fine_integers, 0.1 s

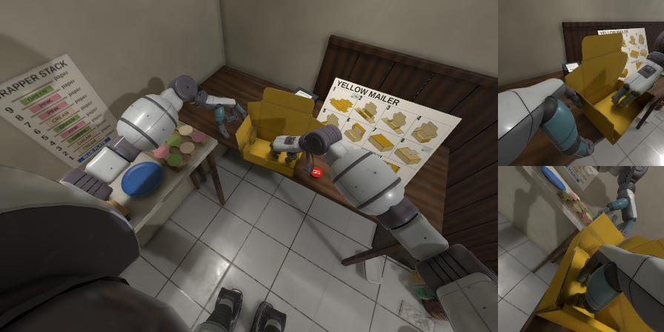R 631 55 825, 25 -1 -97, 17 98 4, 25, tips 21 35 153, 30 81 155, 6 81 154. L 651 278 904, -21 -45 -87, -89 45 -2, 47, tips 21 -9 153, 30 -107 155, 8 -46 83. Base. Camera 110 23 1522, 51 18 -84, 34 -94 0
63090,5546,82493,2567,28814,202,2506,2104,3535,15298,2968,8070,15451,596,8093,15410,65082,27766,90354,14054,-22865,3900,4749,2147,-884,15296,2989,-10703,15504,751,-4643,8302,0,0,0

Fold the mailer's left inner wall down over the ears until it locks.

63035,5363,81237,2544,28855,-139,2842,2096,3549,15297,3076,8807,15636,598,8102,15407,64910,25194,90058,14791,-24257,4208,4986,2148,-893,15298,2894,-10862,15548,751,-5042,8002,-3,8,5
